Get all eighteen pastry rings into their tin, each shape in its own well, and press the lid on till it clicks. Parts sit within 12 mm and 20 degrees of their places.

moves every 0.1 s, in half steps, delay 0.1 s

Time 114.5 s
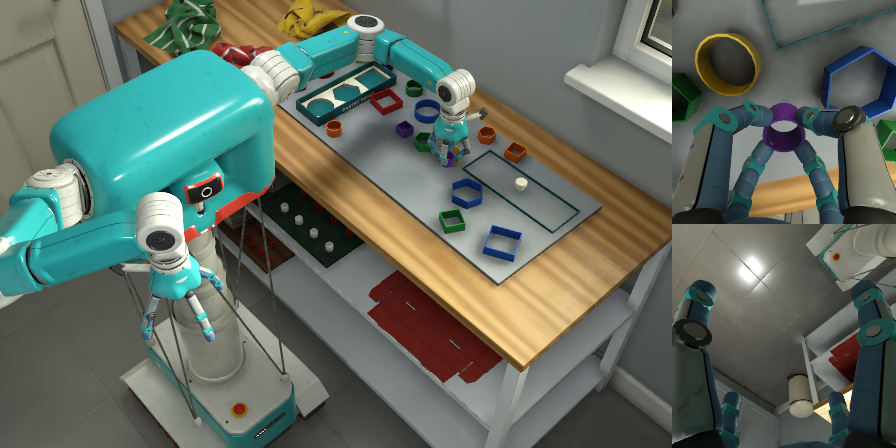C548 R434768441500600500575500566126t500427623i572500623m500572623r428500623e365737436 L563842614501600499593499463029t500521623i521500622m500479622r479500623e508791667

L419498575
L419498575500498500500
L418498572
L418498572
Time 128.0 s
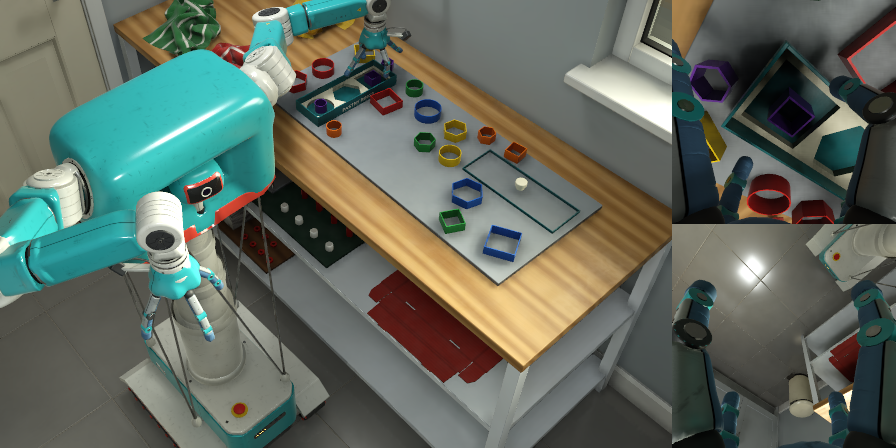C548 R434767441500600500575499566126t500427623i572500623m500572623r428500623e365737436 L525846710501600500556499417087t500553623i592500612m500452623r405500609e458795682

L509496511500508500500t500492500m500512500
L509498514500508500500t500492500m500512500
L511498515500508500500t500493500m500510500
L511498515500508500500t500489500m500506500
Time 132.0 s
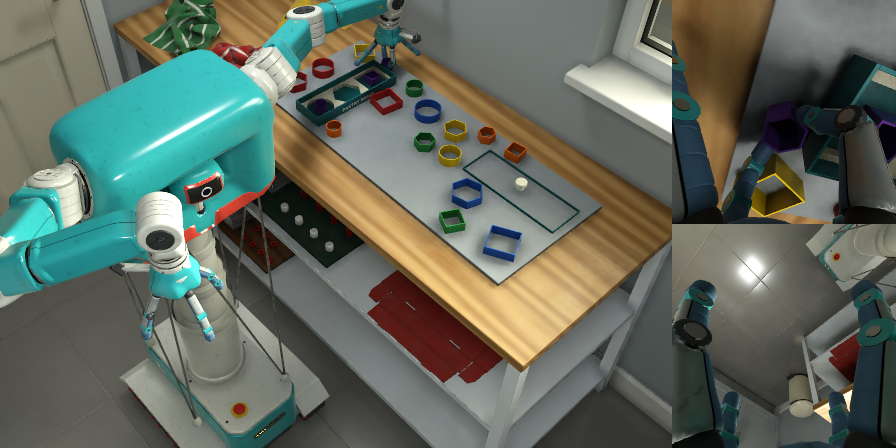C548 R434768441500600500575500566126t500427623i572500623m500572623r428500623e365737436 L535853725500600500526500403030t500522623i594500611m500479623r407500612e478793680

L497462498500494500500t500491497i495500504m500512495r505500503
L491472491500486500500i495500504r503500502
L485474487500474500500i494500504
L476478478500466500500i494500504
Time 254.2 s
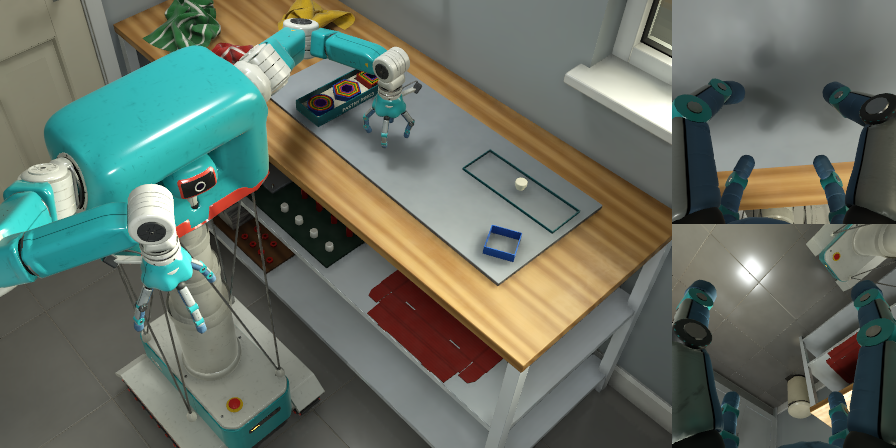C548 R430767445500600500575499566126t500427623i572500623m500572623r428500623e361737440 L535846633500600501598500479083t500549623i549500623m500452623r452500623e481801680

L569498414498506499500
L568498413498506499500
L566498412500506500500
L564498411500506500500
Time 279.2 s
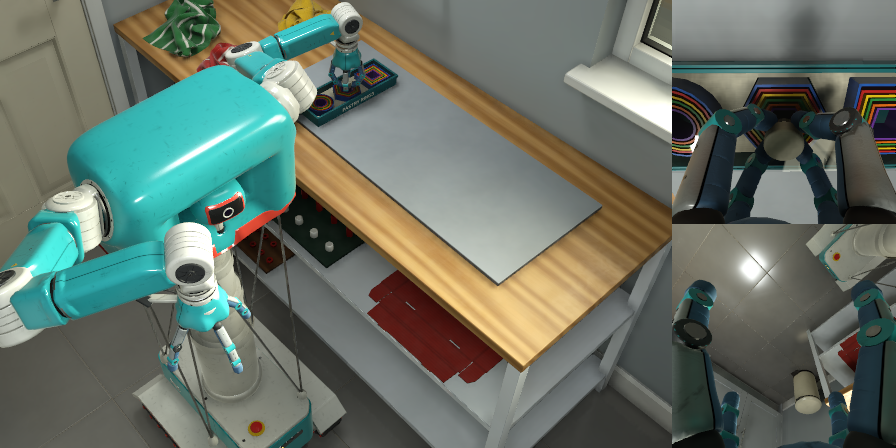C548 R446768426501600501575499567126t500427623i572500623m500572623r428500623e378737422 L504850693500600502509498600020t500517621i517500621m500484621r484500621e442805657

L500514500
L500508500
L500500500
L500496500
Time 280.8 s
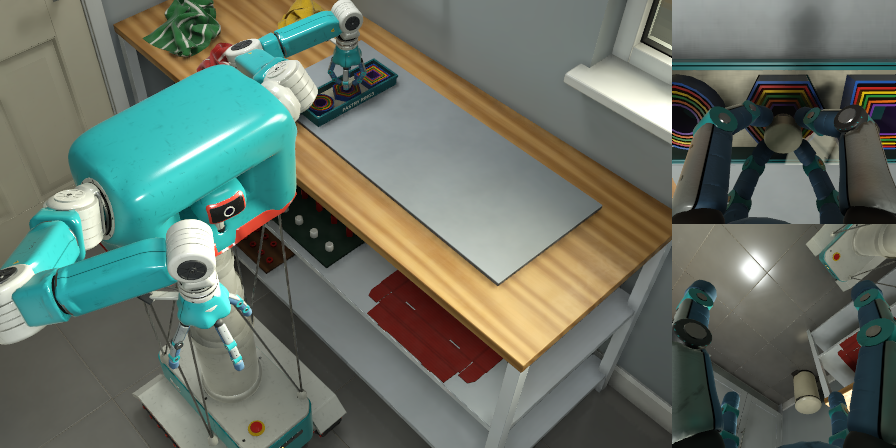C548 R446767427500600500575500567126t500427623i572500623m500572623r428500623e378737422 L504846693500600501509499600027t500521622i521500622m500480621r480500621e442802658

L500426500i519500502m500482502r482500502
L499422502i512500501
L499424502e511476513
L500434500m500497500r497500500e515486511
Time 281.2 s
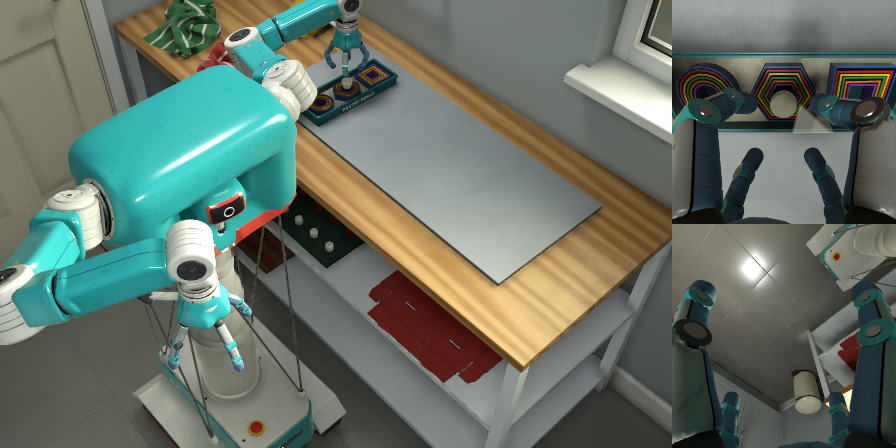C548 R447767427500600500575500567126t500427623i572500623m500572623r428500623e378737422 L504832693500600501509499600061t500538623i538500623m500463623r463500623e442796661

L501454498t500501501i501500500e513494507
L500470500e509498504
L500486500e503496502
Le502498501
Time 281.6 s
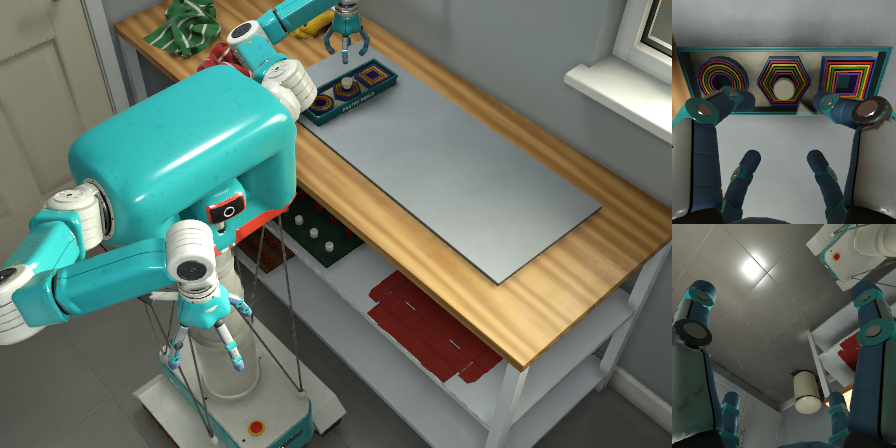C548 R446767427500600500575499567126t500427623i572500623m500572623r428500623e378737422 L504821693500600501509499600066t500539623i539500623m500460623r461500623e444794663

hold
hold
hold
hold
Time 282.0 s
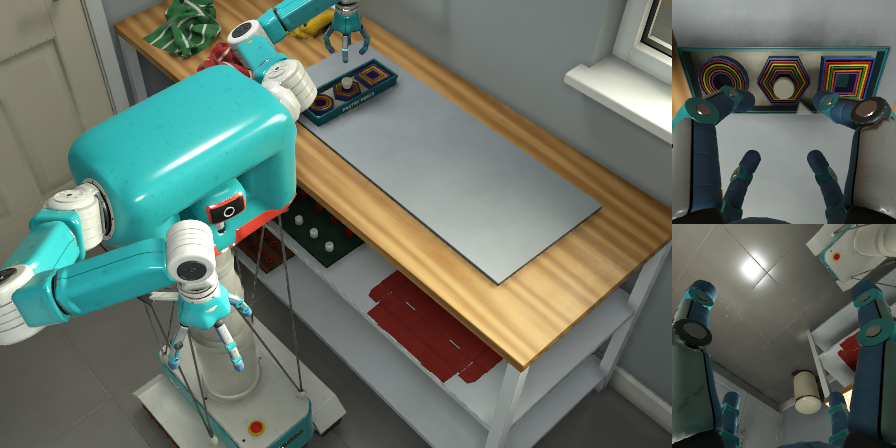C548 R447767427500600500575500567126t500427623i572500623m500572623r428500623e378737422 L504821693500600500509499600066t500540624i539500623m500460623r460500623e444794663

hold
hold
hold
hold
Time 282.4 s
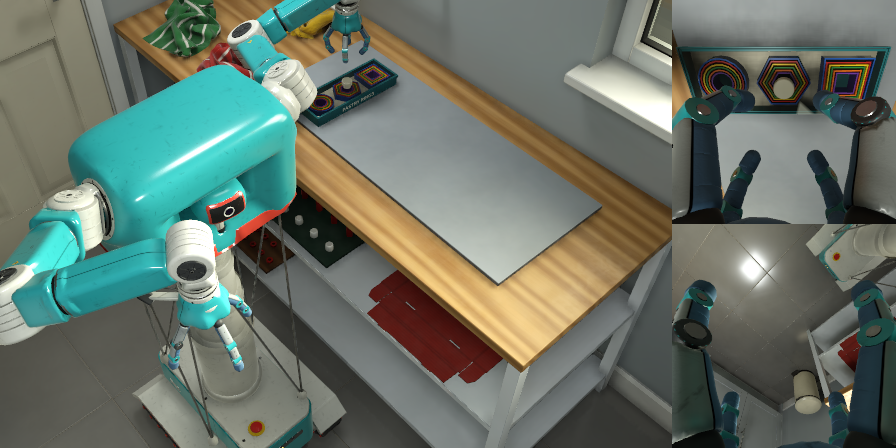C548 R447767427500600500575500567126t500427623i572500623m500572623r428500623e378737422 L504821693500600500509500600066t500540624i539500623m500460623r460500623e444794663

hold
hold
hold
hold
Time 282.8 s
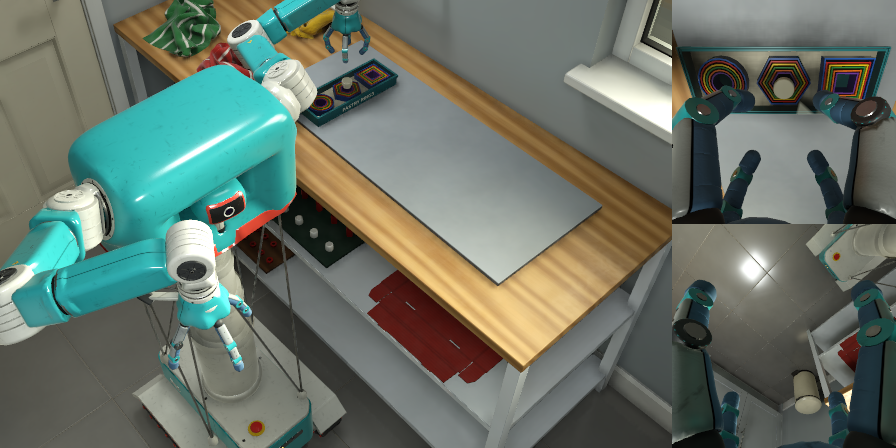C548 R447767427500600500575499567126t500427623i572500623m500572623r428500623e378737422 L504821693500600500509500600066t500540624i539500623m500460623r460500623e444794663

done
